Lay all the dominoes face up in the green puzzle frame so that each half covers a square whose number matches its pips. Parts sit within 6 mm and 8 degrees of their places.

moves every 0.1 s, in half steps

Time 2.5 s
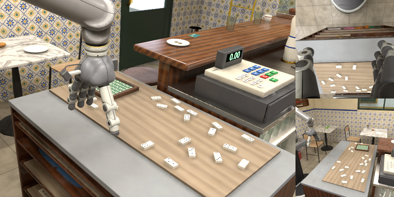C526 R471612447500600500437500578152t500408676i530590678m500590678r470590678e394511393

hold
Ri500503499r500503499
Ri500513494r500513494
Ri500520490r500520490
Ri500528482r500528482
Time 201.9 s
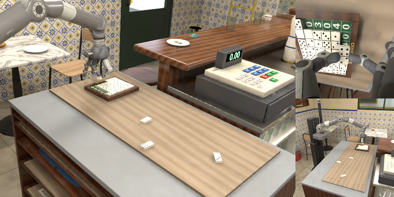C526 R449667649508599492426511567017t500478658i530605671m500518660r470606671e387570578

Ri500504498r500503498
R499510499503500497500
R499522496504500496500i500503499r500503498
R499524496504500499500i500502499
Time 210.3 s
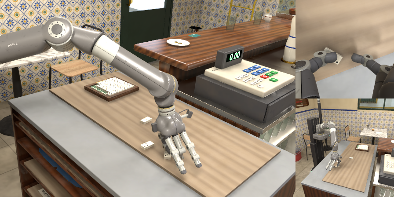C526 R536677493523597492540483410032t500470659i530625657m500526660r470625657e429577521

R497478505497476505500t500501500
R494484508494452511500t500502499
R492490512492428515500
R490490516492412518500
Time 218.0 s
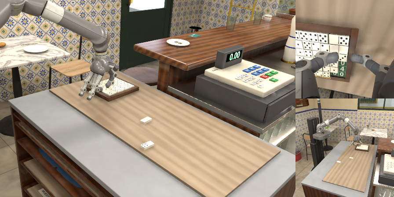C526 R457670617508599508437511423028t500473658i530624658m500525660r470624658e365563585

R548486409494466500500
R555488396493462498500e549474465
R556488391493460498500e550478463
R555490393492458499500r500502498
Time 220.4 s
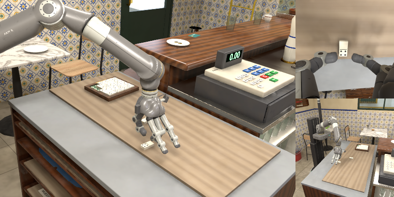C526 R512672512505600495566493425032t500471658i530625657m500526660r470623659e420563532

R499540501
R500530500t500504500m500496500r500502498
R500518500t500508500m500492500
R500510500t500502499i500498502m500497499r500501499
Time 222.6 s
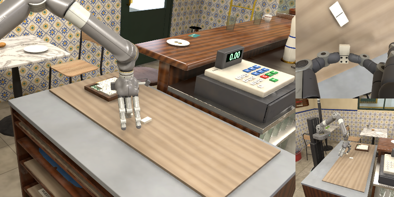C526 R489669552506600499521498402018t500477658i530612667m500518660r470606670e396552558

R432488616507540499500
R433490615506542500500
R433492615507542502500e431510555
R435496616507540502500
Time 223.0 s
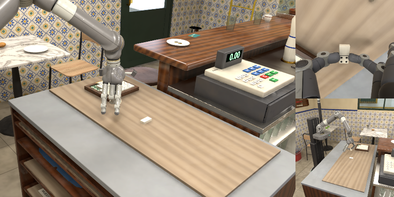C526 R472666582507600503484504401018t500477658i530612667m500518660r470605671e380551570

R433496615507540502500
R433498615507540502500
R436500615507540502500
R435502614507540502500
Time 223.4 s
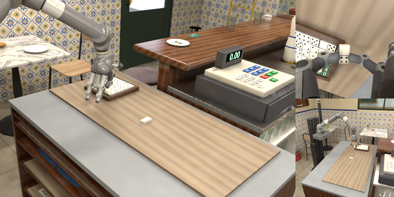C526 R457666608507600506454508411018t500477658i530612667m500518660r470605671e366556580

R435504611507538502500
R448506589506532500500
R463508564504522502500
R482504532504512502500
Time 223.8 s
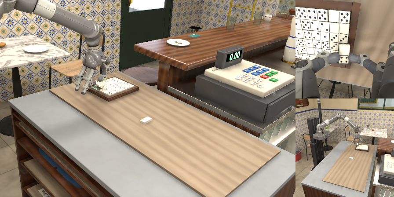C526 R445667628508599508434511425018t500477658i530612667m500518660r470605671e355562587

hold
R501498499
R501500499500498500500
R500502500i500501499r500501499
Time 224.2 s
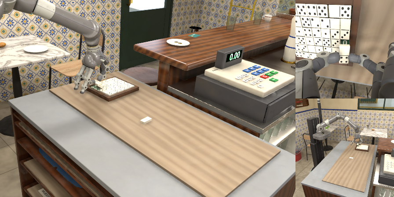C526 R445667629508599508433511427018t500477658i530612667m500518660r470605671e355562587

R500512500503500500500t500501500m500497498r500502499
R500524497r500504498
R500524497r500504497
R500518500m500498499r500504497
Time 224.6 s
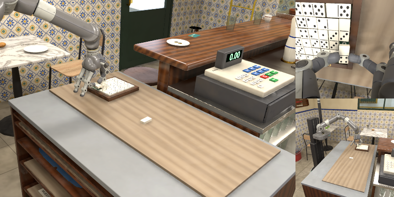C526 R445671629507599510433512427018t500477658i530613667m500518660r470608670e356564588

R503510503r500504497
R505506503r500504497
R506508500i500501499m500499499r500503498
R503512497
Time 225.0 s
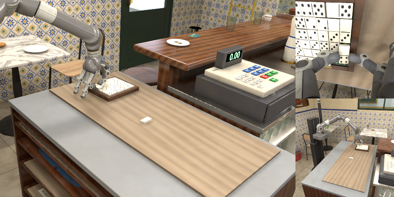C526 R446673630507599510433512427018t500477658i530613666m500518660r470612666e357565588

R501510499t500500501m500499499r500500501
R501506499t500499501i500500501m500499500r500498501
Rt500497500m500501500
Rm500503500r500499500
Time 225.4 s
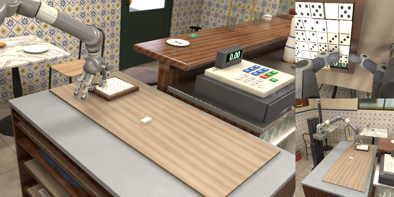C526 R446675629507599510433512427018t500477659i530614666m500518660r470611667e357566588

Ri500505496m500504500r500507495
Rt500500499i500508493r500509494
R500498500i500509492r500509494
R500488500t500501500i500507494r500508494
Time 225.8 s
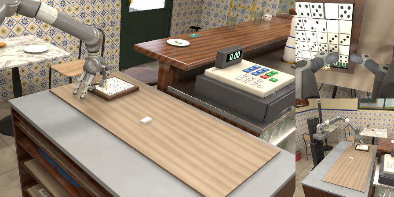C526 R446675629507599510433512427024t500475658i530620661m500522660r470619662e357566588

R503476497500498500500t500497500m500504500
R518474481499488499500i500503498r500503497
R536480460496474498500r500502498
R561484436493460498500
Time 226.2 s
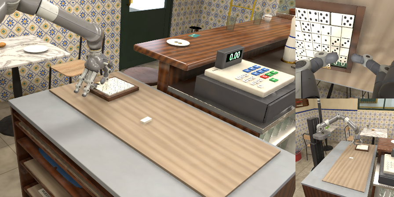C526 R450670625507599509441512420030t500473658i530625657m500525660r470624658e360562586

R577486418492448497500
R583486413490442498500
R582488414490442498500
R582492414492444499500
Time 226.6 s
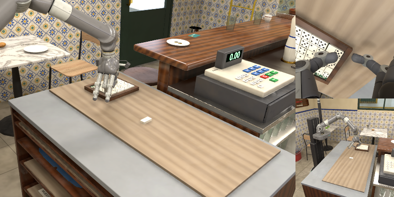C526 R465667609507600505474507404031t500472658i530625657m500526660r470624657e376558577

R582494414492444499500e572502460
R583498413492444499500e569508460
R582502414492444499500e571512456
R582506414492442499500
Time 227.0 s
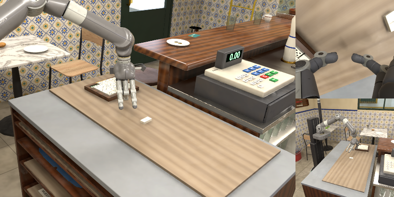C526 R484666589505600501518500402031t500472658i530625657m500526660r470624657e393560568

R583508413492442499500
R583510413493444501500
R579512420493446501500
R564516433493456501500
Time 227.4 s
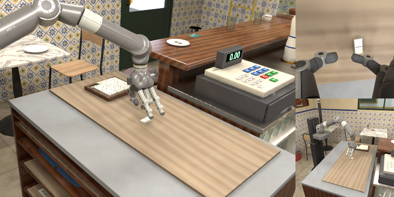C526 R504669568505600497563494423031t500472658i530625657m500526660r470624657e409566556

R544514453496468501500
R523508477499484499500
hold
R499498501500500500500
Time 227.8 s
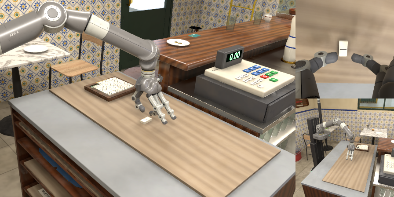C526 R511671561505600495574493433031t500472658i530625657m500526660r470624657e414570551

hold
hold
R500520500
R501536501
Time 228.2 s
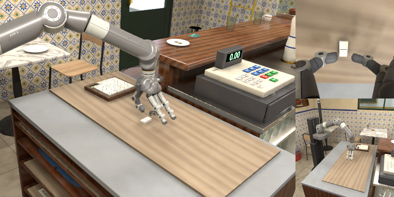C526 R511671561505600495574493433031t500472658i530625657m500526660r470624657e415571551

R501540501
R500532500t500506500m500496500
R499518499t500507500m500490500
R499510499t500506500
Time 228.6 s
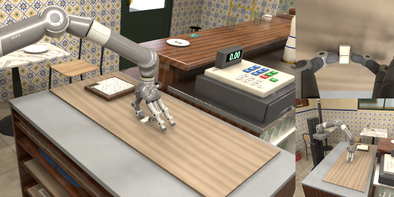C526 R511679561504600495574494433027t500474658i530625657m500524660r470624657e416575551

Rm500495500
R500502500t500497500m500499500
Rt500499499i500499501m500497498r500499501
Rt500501499i500495504m500495498r500493506
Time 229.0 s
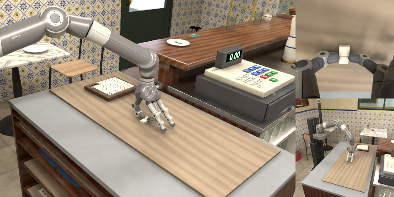C526 R511680561505600495574493433019t500476657i530624657m500518659r470624657e416575552

Ri500493506m500496498
Rt500503499i500492507m500496499r500492506
R500500500i500492506m500496499r500492506
R500490500i500493505r500492506
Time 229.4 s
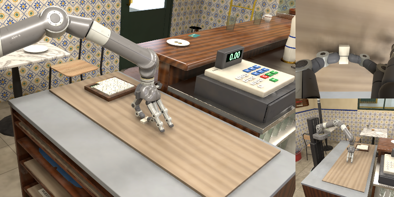C526 R511680561505600495574493433018t500476657i530616664m500518659r470615664e416575552

R497478503500496500500i500495504r500492505
R485474519500478500500t500503499i500494504r500492505
R465474539497456500500r500493504
R444476563494430502500i500499501r500495503
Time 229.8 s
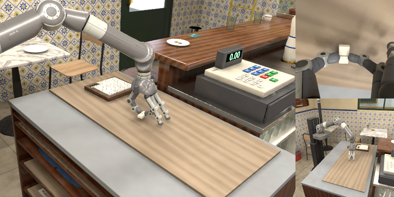C526 R505674567506600495588493454018t500477658i530608670m500518660r470606671e413569553

R428476582493408504500i500499500
R422478587493400504500
R420478587493400507500i500502498
R420478587493402507500i500507495r500501500e458466519
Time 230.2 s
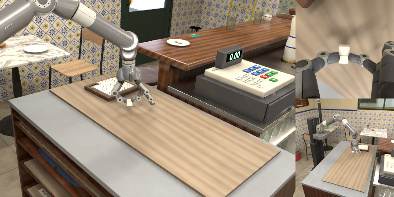C526 R488669587506600495596495529018t500477658i530604673m500518660r470603672e402558557

R422478587493402507500
R421484589491402505500
R421488586491400505500
R420494584491400508500r500501499
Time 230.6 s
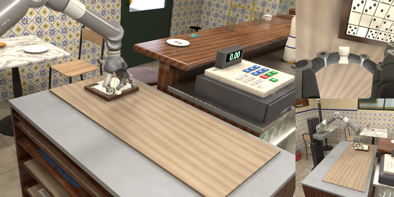C526 R470666606507600493547502588018t500477658i530609670m500518660r470605672e394552560

R421496586493402507500
R421498586493402507500
R420498587493402507500
R421502586493402507500
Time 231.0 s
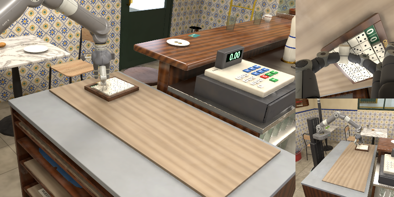C526 R452665626508599493472509596018t500477658i530609669m500518660r470606671e389551564

R423506582491404508500
R438508566494424505500
R456508547496446504500
R477504523497472503500
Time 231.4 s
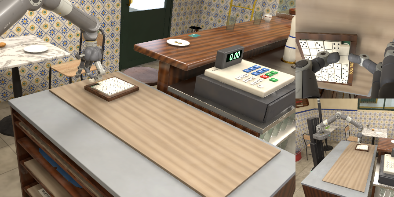C526 R440667639508599492427511568018t500477658i530609669m500518660r470606671e387555569

R496502504500492500500
hold
hold
R499514501t500502499
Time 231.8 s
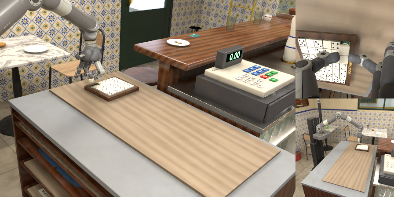C526 R440667639509599492427511567018t500477658i530609669m500518660r470606671e387555569

R497528503i500505496m500497499r500501499
R499526501i500506495r500502498
R500518500i500507495r500504498
R504510499t500501500i500508494r500505497
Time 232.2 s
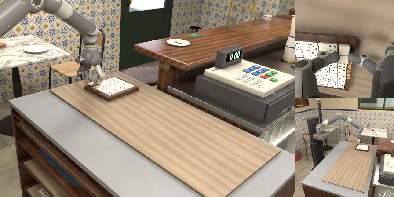C526 R439673639508599492427511567018t500477658i530611668m500518660r470609669e388558570

R507506499
R506506500i500505496r500503498
R503510500i500503498m500498499
R500508500t500501500i500501499m500499500r500500501
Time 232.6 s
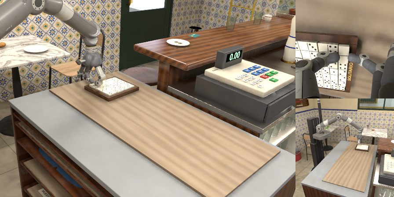C526 R440675639508599492427511567018t500476658i530615665m500517660r470612667e388559571

Rt500499500i500499501m500501500r500498501
Rt500498500m500503500
Rt500496500m500504500
Rt500498500i500502499m500505500r500499500
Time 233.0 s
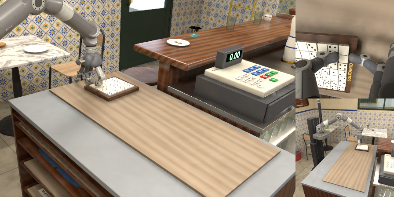C526 R440675639508599492427511567022t500474658i530614666m500520660r470605672e388559571

Rt500500499i500506495r500511492
R500498500t500501500i500507494r500513491
R500486500i500508493r500514490
R501468499t500498500i500508493m500504500
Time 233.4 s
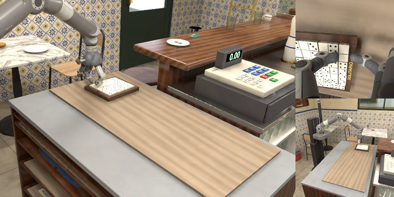C526 R440673640508599492427511567025t500474658i530618663m500523660r470615665e388559571

R510444496501500501500t500497500i500508493r500505496
R519426494i500505496r500505496
R528418489502502506500t500490501i500505496m500510501r500505496
R535416488504500507500t500487507i500502498m500518513r500505496
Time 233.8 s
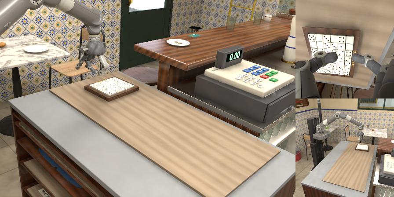C526 R445656638506600494427508568037t500469658i530624658m500530661r470620661e388553566

R542418487505500506500t500482516m500517516r500505495
R541418485504500504500t500487515i500501498r500504496
R541418485504500504500i500503497m500504506r500504496
R538420488505500506500i500504496
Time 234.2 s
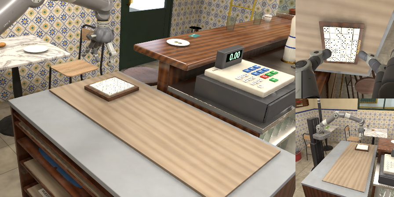C526 R454637635502600499426503567069t500453674i530621660m500545677r470620661e392550561

R530438489t500499501i500503497
R522458491501502504500t500501499i500503497
R510480496t500500499
R504496499500500500500i500503497
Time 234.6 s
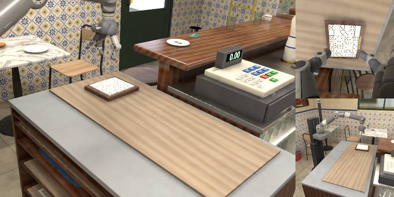C526 R458629634499600500427500568069t500453675i530620661m500545677r470621660e394551559

R500500500t500499500
hold
Ri500503497
hold
Ri500503497
Ri500506494
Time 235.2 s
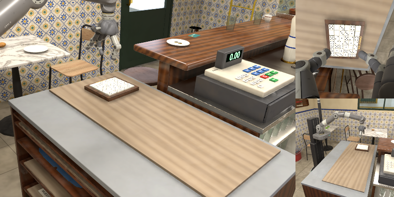C526 R458629634500600500426500568070t500452675i530618663m500545677r470621660e394551559

hold
Ri500507494
hold
Ri500503497
Ri500503497
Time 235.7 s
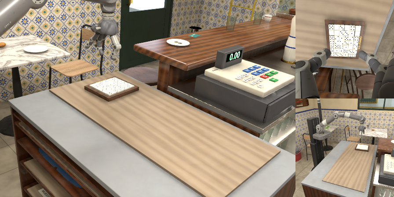C526 R458629634500600500426500568070t500452675i530622659m500545677r470621660e394551559

hold
Ri500505496
hold
hold
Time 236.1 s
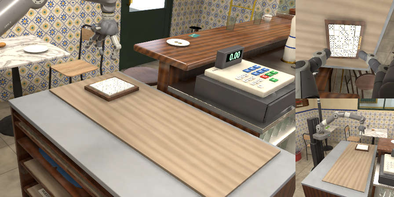C526 R458629634500600500426500568070t500452675i530624658m500545677r470621660e394551559

Ri500501499
done
